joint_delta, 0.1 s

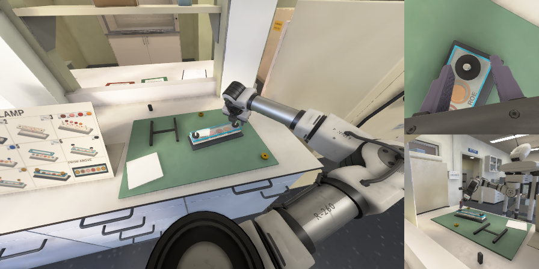R joints 70 104 -86 114 -105 81 79, 767 -144 94, 42 -26 -87, -52 -85 0, 46. Torso joints 625. Base. Head 3 46. Camera 251 4 518, 70 3 -71, 5 -100 0

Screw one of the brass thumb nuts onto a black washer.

R581474551499597476240500 B500500500 E501500
